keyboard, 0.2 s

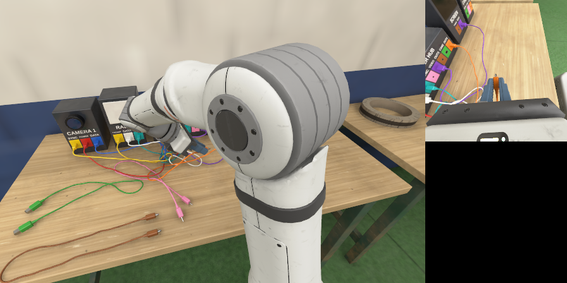R -32 399 480, 63 71 30, 43 0 -90, 12. Base. Head -12 38. Camera 530, 0 61 79, 100 0 0

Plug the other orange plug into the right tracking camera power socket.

> d25 r9 w17 q4 x12
